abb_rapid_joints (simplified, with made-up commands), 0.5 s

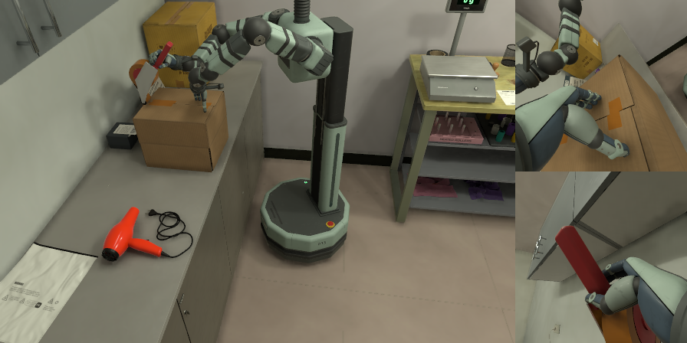R joints 78 32 81 81 -46 5 -56, 657 -20 1237, 44 90 -1, 58 -28 77, 15, tips 13 23 104, 19 52 104, 5 49 104, -9 47 101. L joints 129 12 18 90 -23 -38 -76, 508 58 1064, 0 -3 -100, 4 100 -3, 81, tips 13 9 103, 18 -89 104, 3 -90 105, -11 -90 102. Torso joints 823. Base. Camera 653 1514 1895, -19 -74 -64, -96 28 -4
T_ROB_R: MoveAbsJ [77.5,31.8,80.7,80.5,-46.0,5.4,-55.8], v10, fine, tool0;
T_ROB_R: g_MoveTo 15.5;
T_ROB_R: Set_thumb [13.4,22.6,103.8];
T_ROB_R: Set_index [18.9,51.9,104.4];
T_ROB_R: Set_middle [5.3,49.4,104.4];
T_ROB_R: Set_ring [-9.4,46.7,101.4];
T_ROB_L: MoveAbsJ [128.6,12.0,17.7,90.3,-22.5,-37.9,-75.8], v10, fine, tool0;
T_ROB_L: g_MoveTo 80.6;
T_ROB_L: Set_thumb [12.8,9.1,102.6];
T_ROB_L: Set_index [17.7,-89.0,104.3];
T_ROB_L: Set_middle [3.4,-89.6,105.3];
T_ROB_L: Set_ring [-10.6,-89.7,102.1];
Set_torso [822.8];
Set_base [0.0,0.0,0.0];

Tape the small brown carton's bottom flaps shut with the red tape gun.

T_ROB_R: MoveAbsJ [77.1,34.8,82.9,92.2,-39.7,18.5,-49.2], v100, fine, tool0;
T_ROB_R: g_MoveTo 0.2;
T_ROB_R: Set_thumb [16.9,67.7,75.2];
T_ROB_R: Set_index [16.0,27.9,92.4];
T_ROB_R: Set_middle [3.8,32.8,95.0];
T_ROB_R: Set_ring [-8.9,40.3,98.7];
T_ROB_L: MoveAbsJ [127.5,12.3,17.6,89.9,-22.8,-37.9,-76.2], v10, fine, tool0;
T_ROB_L: g_MoveTo 71.0;
T_ROB_L: Set_thumb [11.8,5.4,103.2];
T_ROB_L: Set_index [17.9,-89.0,104.3];
T_ROB_L: Set_middle [3.5,-89.4,105.9];
T_ROB_L: Set_ring [-10.7,-89.8,102.1];
Set_torso [821.9];
Set_base [0.0,-0.2,0.0];
